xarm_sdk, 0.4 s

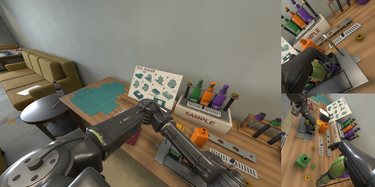R 392 -400 240, 0 0 -100, 47 88 0, 96, tips 15 -12 123, 23 106 124, 6 106 125, -10 40 66, -21 39 60. L 366 -108 51, 7 0 -100, -100 1 -7, 0, tips 14 -38 124, 23 -52 125, 6 -52 125, -10 -43 56, -22 -42 51. Base. Head 34 35. Camera 95 46 544, 68 46 -57, 56 -83 0
right.set_servo_cartesian([391.9, -400.5, 240.3, 179.7, -0.1, 152.0])
right.set_gripper_position(850)
right.move_thumb(15.1, -12.3, 123.0)
right.move_index(23.3, 105.6, 124.3)
right.move_middle(6.1, 106.3, 125.3)
right.move_ring(-9.6, 40.0, 66.0)
right.move_little(-20.9, 39.0, 59.7)
left.set_servo_cartesian([366.5, -108.1, 50.7, -175.9, 0.2, -90.8])
left.set_gripper_position(0)
left.move_thumb(14.4, -38.2, 123.7)
left.move_index(23.4, -52.3, 124.9)
left.move_middle(6.5, -52.4, 125.3)
left.move_ring(-9.9, -43.0, 56.1)
left.move_little(-21.7, -41.7, 50.9)
base.move(0.0, 0.0, 0.0)
head.move(33.7, 34.5)

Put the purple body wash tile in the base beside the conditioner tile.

right.set_servo_cartesian([391.9, -400.5, 240.4, 179.8, -0.1, 152.0])
right.move_thumb(14.9, -12.0, 123.1)
right.move_index(22.6, 105.6, 124.3)
right.move_middle(5.4, 106.3, 125.3)
right.move_ring(-9.7, 40.1, 65.9)
right.move_little(-21.0, 38.7, 60.2)
left.set_servo_cartesian([366.5, -108.1, 50.9, -175.8, 0.2, -90.8])
left.set_gripper_position(38)
left.move_thumb(14.4, -34.8, 123.8)
left.move_index(23.8, -55.8, 125.2)
left.move_middle(6.3, -55.7, 125.5)
left.move_ring(-9.9, -42.1, 56.1)
left.move_little(-21.3, -41.7, 50.8)
